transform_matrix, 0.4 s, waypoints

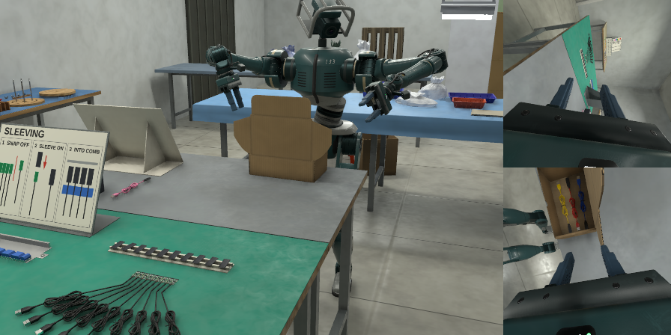R 557 -198 1065, 1 35 -94, 100 -4 -1, 50. L 644 314 1091, 91 -28 -31, 19 -37 91, 51. Base. Camera 2332 595 1436, -88 -37 -31, -38 93 -2
right matrix: 0.037 0.999 0.005 0.557 0.937 -0.037 0.347 -0.198 0.347 -0.008 -0.938 1.065; gripper: 0.050
left matrix: 0.369 0.191 0.910 0.644 0.886 -0.368 -0.282 0.314 0.281 0.910 -0.305 1.091; gripper: 0.051
base: 0.000 0.000 0.000

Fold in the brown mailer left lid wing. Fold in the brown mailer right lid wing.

right matrix: 0.033 0.999 0.009 0.588 0.947 -0.034 0.319 -0.213 0.319 -0.002 -0.948 1.086
left matrix: 0.268 0.541 0.797 0.655 0.960 -0.220 -0.174 0.340 0.082 0.812 -0.578 1.045
